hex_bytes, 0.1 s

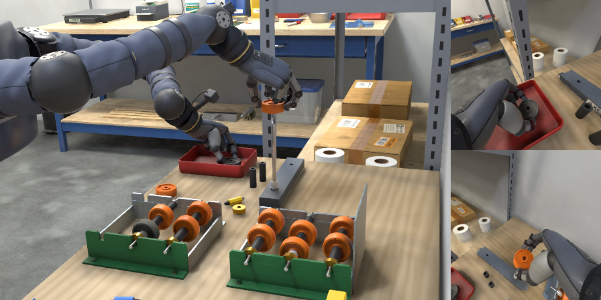R 85 301 1139, 5 92 40, 99 0 -12, 41, tips 15 19 124, 24 74 125, 6 75 125, -10 43 56, -22 42 51. L -9 502 1343, 41 89 -19, -42 0 -91, 27, tips 15 -17 124, 15 -74 125, 6 -45 63, -10 -43 56, -22 -41 51. Base. Camera 523, -1 33 94, 100 4 0

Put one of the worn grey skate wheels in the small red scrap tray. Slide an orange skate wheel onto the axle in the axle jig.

7CF7FF88A800800800BA68008008008008008008008008008008008008008008007FE7FF809800800800DF97F784D80C7FB7B080E800800800800800800800800800800800800
